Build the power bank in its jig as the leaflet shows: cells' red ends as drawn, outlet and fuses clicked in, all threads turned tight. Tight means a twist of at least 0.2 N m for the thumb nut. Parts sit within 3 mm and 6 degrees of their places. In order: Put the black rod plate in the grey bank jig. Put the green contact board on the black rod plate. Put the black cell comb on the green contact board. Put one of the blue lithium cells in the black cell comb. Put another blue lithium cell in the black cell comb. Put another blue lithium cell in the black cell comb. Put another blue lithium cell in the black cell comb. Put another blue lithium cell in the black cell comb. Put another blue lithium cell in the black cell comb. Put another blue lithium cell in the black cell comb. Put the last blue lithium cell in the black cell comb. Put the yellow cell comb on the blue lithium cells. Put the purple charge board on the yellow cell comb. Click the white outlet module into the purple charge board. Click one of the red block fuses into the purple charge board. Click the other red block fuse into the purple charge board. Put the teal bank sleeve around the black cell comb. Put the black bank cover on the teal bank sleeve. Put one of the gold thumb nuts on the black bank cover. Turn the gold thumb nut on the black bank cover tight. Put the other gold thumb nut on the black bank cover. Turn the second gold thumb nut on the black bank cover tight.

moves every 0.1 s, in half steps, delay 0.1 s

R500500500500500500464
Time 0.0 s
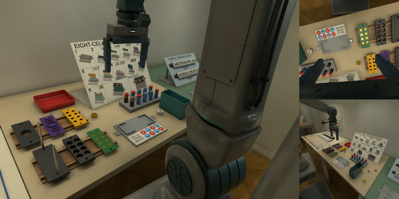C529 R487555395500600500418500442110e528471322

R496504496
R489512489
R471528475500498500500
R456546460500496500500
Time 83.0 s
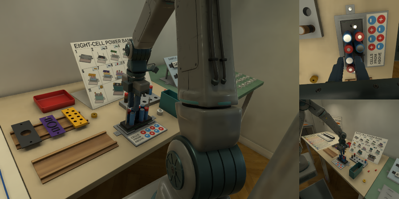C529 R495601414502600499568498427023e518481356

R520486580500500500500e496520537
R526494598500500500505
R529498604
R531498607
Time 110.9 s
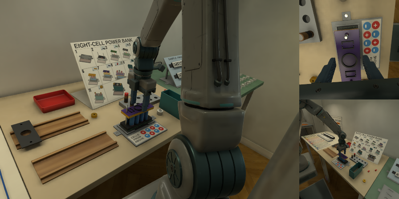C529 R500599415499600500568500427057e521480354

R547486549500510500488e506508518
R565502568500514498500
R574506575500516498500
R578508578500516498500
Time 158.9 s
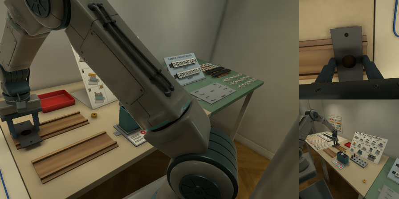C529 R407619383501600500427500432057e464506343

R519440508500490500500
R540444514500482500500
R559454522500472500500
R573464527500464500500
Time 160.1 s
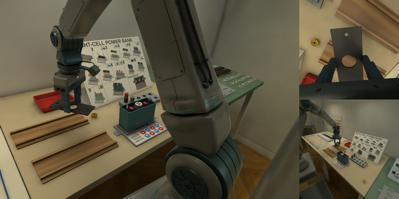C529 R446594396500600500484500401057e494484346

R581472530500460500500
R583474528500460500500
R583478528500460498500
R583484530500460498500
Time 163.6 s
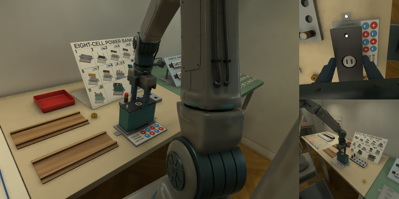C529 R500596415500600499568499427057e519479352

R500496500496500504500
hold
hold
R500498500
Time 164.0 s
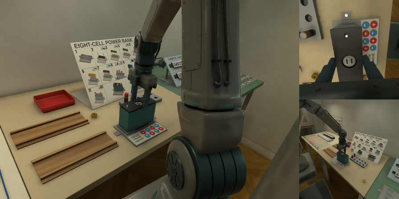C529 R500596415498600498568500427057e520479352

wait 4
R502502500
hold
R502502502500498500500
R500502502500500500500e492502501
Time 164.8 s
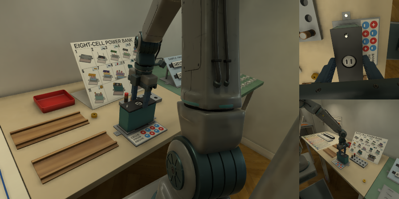C529 R500596414498600498569500427057e520479352

hold
R498500502500502500500
R498500500500502500500
R498500498
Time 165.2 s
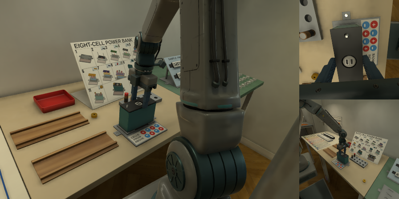C529 R500596415498600497568499427057e519479352

hold
R500498498500498500500
R502500498
R504500500
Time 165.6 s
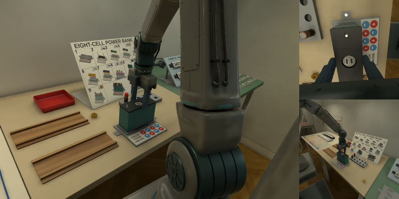C529 R500596414498600498569499427057e519479352

hold
R502500502500502500500
R500500502
hold
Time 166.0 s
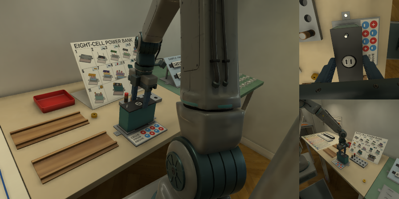C529 R500596414498600498568499427057e519479352

R500500500
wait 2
R500502500
R500504500
hold
R500502500
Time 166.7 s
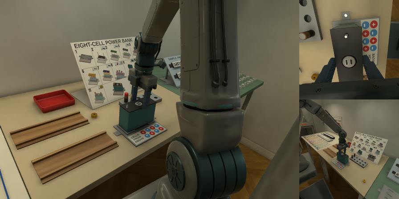C529 R500597414498600498568499427057e519479352

R500502500500498500500
hold
hold
R500502500500500500510
R500502500500500500509
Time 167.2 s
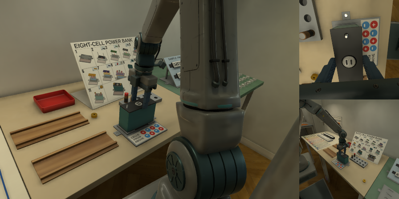C529 R500597414498600498568499427057e519479353

hold
hold
hold
hold
R500478500
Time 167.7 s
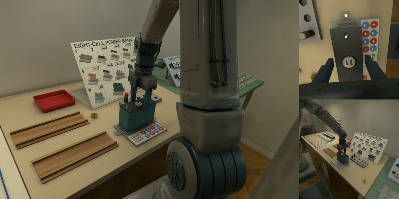C529 R500597414499600498568499427066e519479353

R496456502
R482450504500498500500
R460462506500496500476
R431488511502494498500
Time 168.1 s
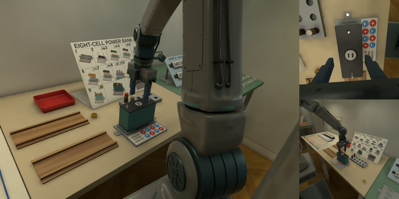C529 R498590415498600497569499428062e520478349

R407510514502492498500
R395526515502490500500
R395534515502490500500
R401544514502490500500
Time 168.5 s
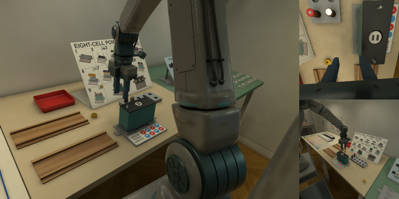C529 R479592418500600499573499432042e513481354

R407558514502488500500
R419570512502490500500
R431572511502490500500
R446560507502492500500
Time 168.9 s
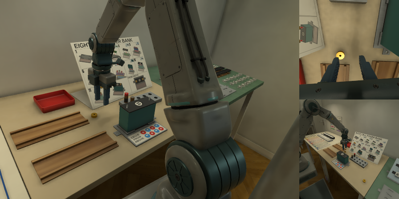C529 R461604421501600500578499437042e502489363

R464542506
R482522502500498500500
hold
hold
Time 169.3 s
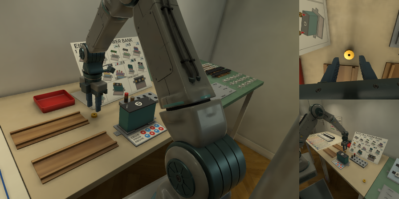C529 R454612422501600500580499440042e495496368

hold
hold
R500520500
R500538500
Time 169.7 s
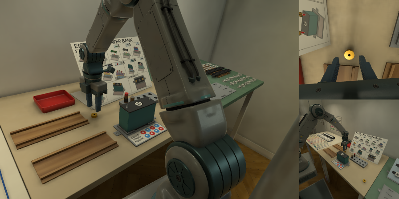C529 R454612422501600500580499440042e495496368

R500548500
R500538500
R502524498
hold
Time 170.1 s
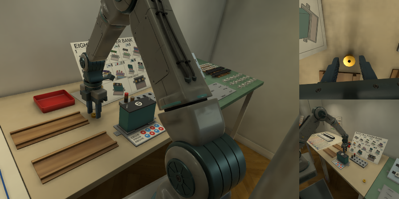C529 R455621422501600500580499440042e493500372

hold
hold
R500500500500500500460
R500500500500500500460
R500500500500500500466
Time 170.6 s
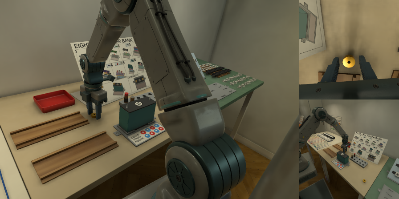C529 R455621421501600500580499440034e492500372

hold
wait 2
R500478500e501490488
R502458500e508478479
R506440497500496500500e517470474
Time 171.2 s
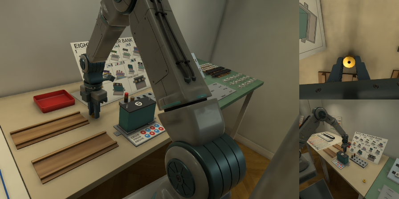C529 R455620422501600500580499440025e492500371

R516436494500492500500
R531428487500482500500
R548422477500474500500
R561424470500468500500
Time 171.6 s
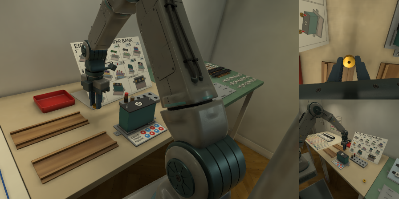C529 R458607420501600500584499445025e498492365

R571432467500466500500
R581448462498466498500
R588462459498466498500
R588474457498468500500
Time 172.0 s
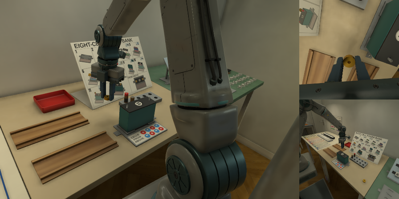C529 R472593413501600500594500466025e511482354

R583480461500472500500
R559496472500480498500
R535508484500488498500
R514512495
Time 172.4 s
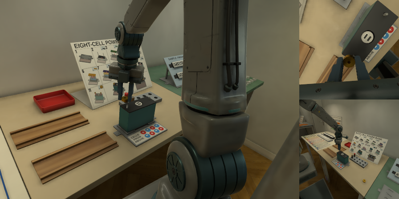C529 R488589405500600500599500486025e520476344

R504504498500498500500
hold
hold
R500504500
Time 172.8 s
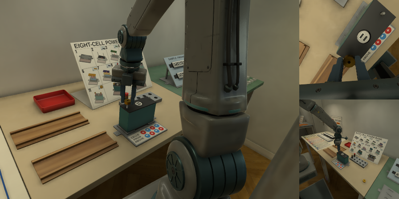C529 R490590404501600500599499488025e521476344

R500510500
R500512500
R500510500
R500506500
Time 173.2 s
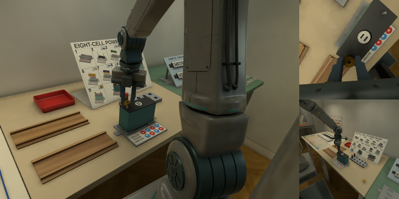C529 R490592404501600500599499488025e520476345

hold
hold
hold
R500504500
R500508500500508500500
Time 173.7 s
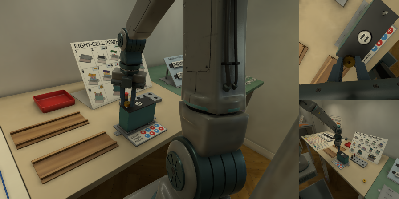C529 R490593404501600500599499488025e520477345

R500506500500544500500
R500502500500586500500
R500502500500608500500
R500502500500612500500
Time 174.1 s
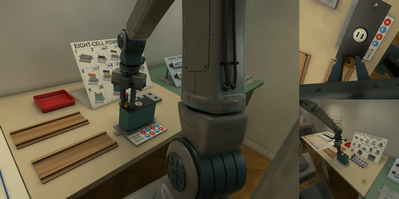C529 R490594404501600500591499459025e519477345

R500502500500614502500
R500502500500614502500
R500502500500614500500
R500502500500612500500
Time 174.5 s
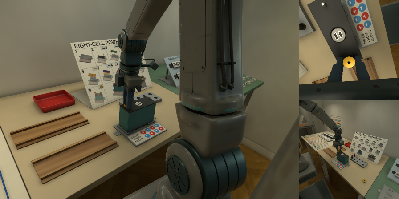C529 R490594404500600500534500406025e517477344

R500502500500612500500
R500502500500612500500
R500502500500614500500
R500502500500614500500e481502492
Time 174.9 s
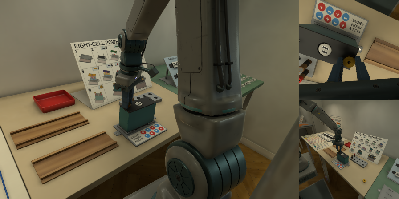C529 R490594405501600500456500410025e515477343

R500502498500612500500
R500504498500612500500
R500504498500612502500
R500504498500614500500
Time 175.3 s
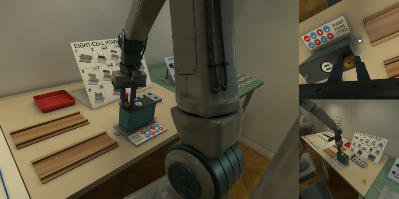C529 R490594405501600500405501469025e512477342

R500504498500614500500
R500502500500612500500
R500502500500612500500
R500502500500612500500
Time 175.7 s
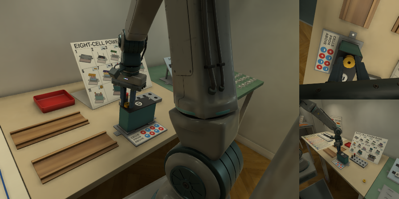C529 R490594404501600500412501547024e509477341

R500502500500614500500
R500502500500614500500e473504491
R500502500500612500500
R500504500500612500500
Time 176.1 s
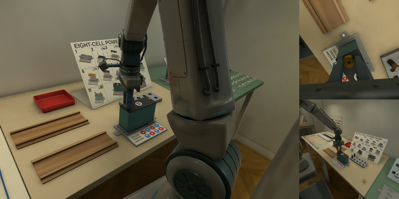C529 R490594404501600500473500596024e505478339

R500504500500612500500
R500504500502612500500
R500504500502612500500
R500504500500614500500
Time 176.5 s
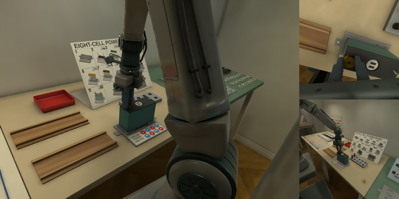C529 R490594405501600500550500586024e499479337

R500504498500614500500e452518485
R500504498500606500500e429530477
R498504498500568500500
hold
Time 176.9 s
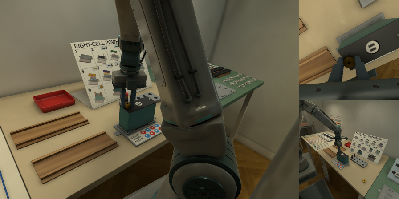C529 R490594405501600500597499525024e490483334

R500504500500504500500
hold
R500504500500492500512e490504499
R500504500500456500500e492504499
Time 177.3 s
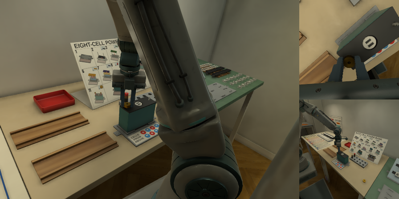C529 R490594404501600500599499513024e487484333

R500504500500414500500
R500500500500392500500
R502498502500388500500
R500498500500390500500
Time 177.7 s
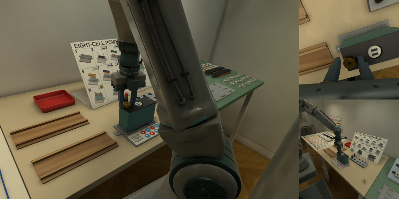C529 R490595404501600500581499559036e489483334

R500498500500390500500
R502498500500390500500
R500500500500390500500
R500500500500390500500
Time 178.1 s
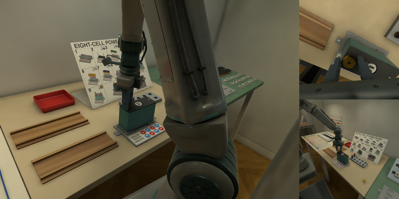C529 R490594404501600500515500599036e498480336

R500500500500388500500
R500500500500388500500
R500500500500390500500
R500500500500390500500
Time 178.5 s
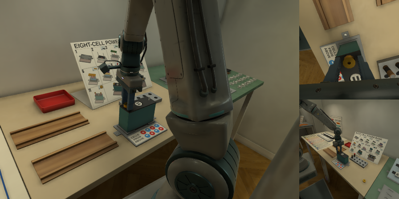C529 R490594404501600500440500580036e504478339

R500500500500390498500
R500500500500390498500
R500498500500390500500
R502498500498390500500
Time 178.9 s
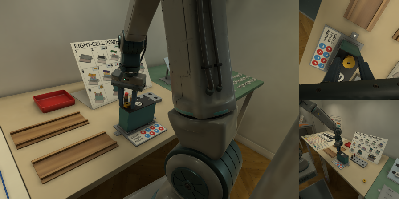C529 R489594404501600500401501514036e508478340

R502500500498388500500
R500502500500388500500
R500500500500390500500
R500498500500390498500
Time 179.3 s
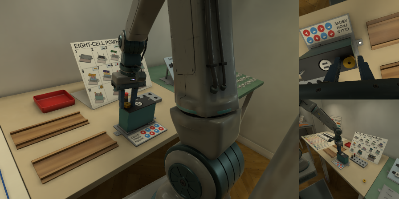C529 R490594404500600500421500439036e511477342

R500500502500390498500
R500500500500388500500
R500500500500388500500
R500500500500390500500
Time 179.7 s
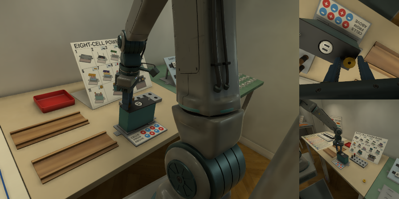C529 R490594404501600500488500401036e514477343

R500500500500398500500
R500500500500434500500
R500500500500480500465
R500500500500540500500
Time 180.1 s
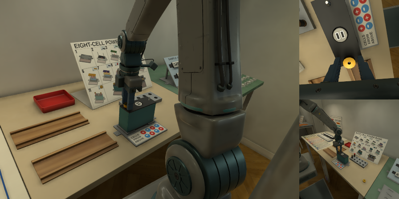C529 R490594404501600500552500415036e516477344

R500500500500588500500
R500500500500610500500
R500500500500614500500
R500500500500614500500
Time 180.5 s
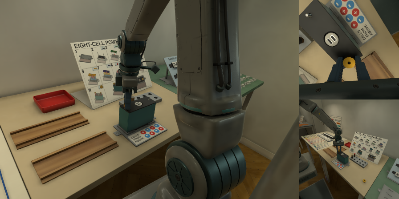C529 R490594404501600500506500400025e515477344

R500500500500614500500
R500500500500614500500e481502490
R500500500502614500500
R500500500502614500500
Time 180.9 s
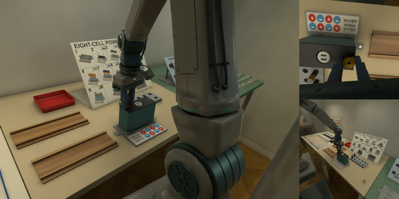C529 R490594404501600499432500427025e512477343

R500500500500614502500
R500500500500614500500
R500500500500614500500
R500500500500614500500
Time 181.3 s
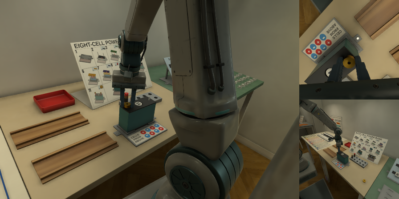C529 R490594404501600500400501499025e509478341

R500500500502616500500
R500500500502614500500
R500502500500614502500e473504491
R500502500500614502500
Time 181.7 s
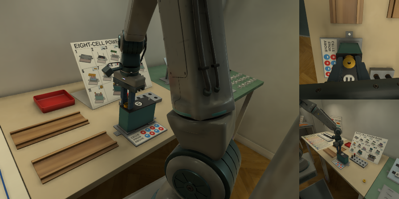C529 R490594404501600500431501573025e505478339

R500502500500614500500
R500502500500614500500
R500502500500614500500
R500502500500614500500
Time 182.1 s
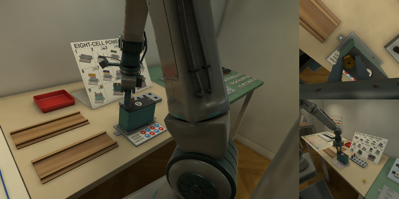C529 R490594404500600500506500600025e499479337

R500502500500614500500
R500502500500614500500
R500502500500614500500
R500504500500614498500e430532479
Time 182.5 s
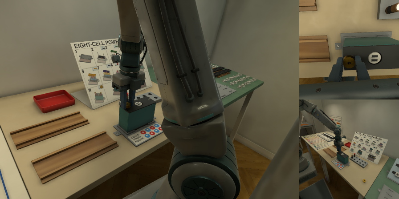C529 R490594404500600500577500564025e492482335

R500504500500606498500e401554472
R500502500500568498500e419548478
R500502500500528500500
hold
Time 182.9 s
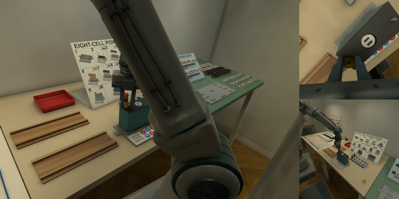C529 R490594404501600500600499501025e477490330

hold
R500502500500454500510e496502500
R500502500500408500500
R500502500500386500500
